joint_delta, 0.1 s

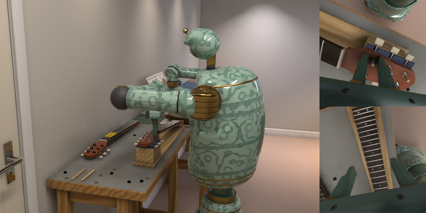R joints 113 96 -99 119 -129 119 -106, 339 -470 162, 0 0 -100, -100 1 0, 70. L joints 99 3 -93 110 123 -105 -30, 325 -53 124, 0 0 -100, -17 99 0, 20. Torso joints 325. Base. Camera -90 1447 606, 25 -94 -22, -97 -26 1

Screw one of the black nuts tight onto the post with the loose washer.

L530498475501500544646480 B500500500
